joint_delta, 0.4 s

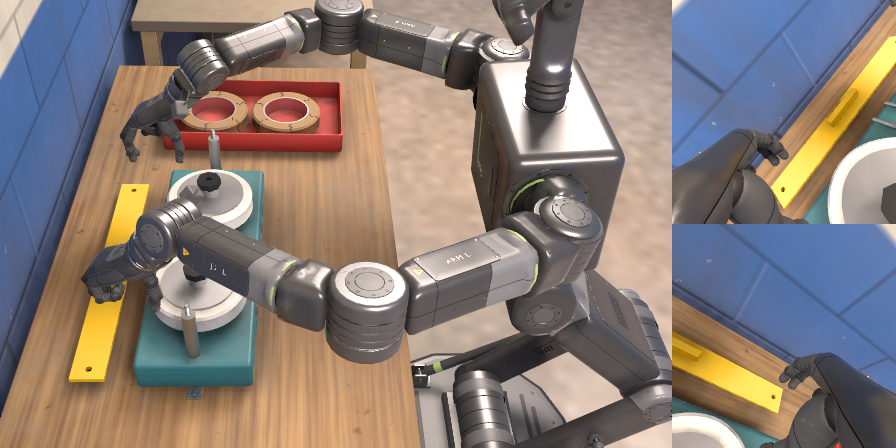R joints 98 29 -90 70 63 -69 54, 678 -177 951, -1 0 -100, 99 -13 -1, 72, tips 15 3 125, 24 91 126, 6 90 125, -10 41 66, -22 39 59. L joints 103 33 -101 70 85 -51 22, 670 178 942, 0 0 -100, -95 32 0, 72, tips 15 -3 124, 23 -90 126, 6 -90 125, -10 -40 66, -21 -39 59. Torso joints 243. Base. Camera 396 987 1851, -4 -73 -68, -100 2 4

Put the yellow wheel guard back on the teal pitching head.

R434439507273557644291501t500501500i500499500m500500500l500500499 L430414490293466536545499t500499500i500500500m500500500r500500500l500500500
